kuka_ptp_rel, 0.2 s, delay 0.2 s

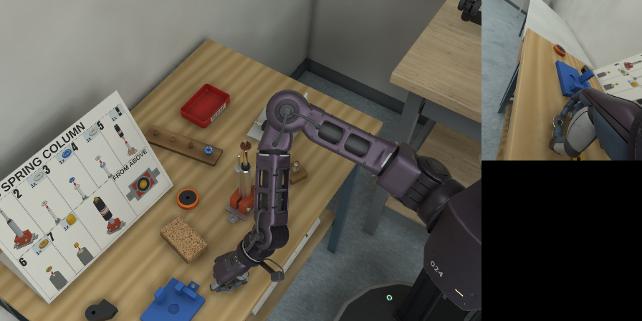R joints -58 119 23 121 33 -48 104, 455 -301 5, 0 0 -100, 96 -28 0, 11, tips 15 22 91, 15 54 92, 5 37 54, -8 35 48, -18 35 43. Torso joints 541. Base. Camera 752 194 1283, -33 -50 -80, -83 55 0

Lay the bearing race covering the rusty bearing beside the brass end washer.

GRIP(0.0)
